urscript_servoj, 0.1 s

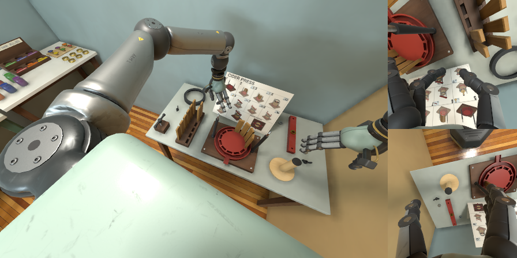R joints 131 44 -132 112 -69 22 62, 497 -275 370, -1 1 -100, 0 100 1, 126, tips 0 -75 145, 23 74 147, 0 74 147, -23 74 147. L joints 95 25 -113 63 -72 18 16, 649 217 239, -3 -8 -100, 40 92 -8, 26, tips 0 23 145, 23 -103 129, 0 -21 147, -23 -99 133. Torso joints 844. Base. Camera 116 35 796, 45 28 -85, 52 -85 0
servoj([2.2896, 0.7699, -2.3013, 1.9614, -1.2057, 0.3908, 1.0740]) # right
rq_move(0) # right
set_thumb([0.000, -0.075, 0.145]) # right
set_index([0.023, 0.074, 0.147]) # right
set_middle([0.000, 0.074, 0.147]) # right
set_ring([-0.023, 0.074, 0.147]) # right
servoj([1.6666, 0.4305, -1.9681, 1.0971, -1.2599, 0.3137, 0.2833]) # left
rq_move(202) # left
set_thumb([0.000, 0.023, 0.145]) # left
set_index([0.023, -0.103, 0.129]) # left
set_middle([0.000, -0.021, 0.147]) # left
set_ring([-0.023, -0.099, 0.133]) # left
set_torso([0.844])
set_base([0.000, 0.000, 0.0000])

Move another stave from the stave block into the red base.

servoj([2.2831, 0.7693, -2.3032, 1.9609, -1.2011, 0.3844, 1.0746]) # right
servoj([1.6617, 0.6132, -1.9462, 1.2646, -1.2300, 0.2369, 0.5259]) # left
set_index([0.023, -0.102, 0.130]) # left
set_ring([-0.023, -0.101, 0.131]) # left
set_torso([0.847])
set_base([0.000, 0.000, 0.0005])
